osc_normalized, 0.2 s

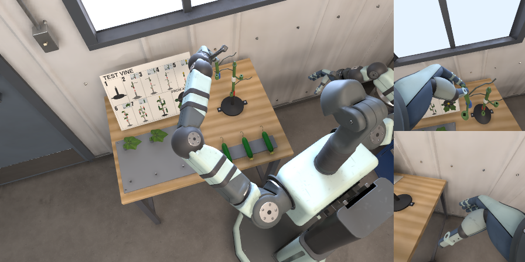R 391 -388 905, 20 62 -76, 82 -53 -22, 81, tips 13 -10 103, 18 89 104, 3 90 105, -11 90 102. L 602 -7 1162, -8 -60 -79, -100 5 6, 0, tips 13 -32 104, 14 -47 105, 6 -37 55, -8 -32 51. Base. Camera -42 439 2091, 41 -21 -89, -56 -82 -7

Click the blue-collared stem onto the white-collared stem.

[0.000, 0.000, 0.000, 0.000, 0.000, 0.000, -1.00, 0.000, 0.000, 0.000, 0.000, 0.000, 0.000, 0.000, 0.000, 0.000, 0.000, 0.000, 0.000, 0.001, -0.242, 0.113, 0.024, -0.019, -0.115, 1.00, 0.000, 0.000, 0.000, 0.000, 0.000, 0.000, 0.000, 0.000, 0.000, 0.000, 0.000, 0.000, 0.000, 0.000, 0.000]
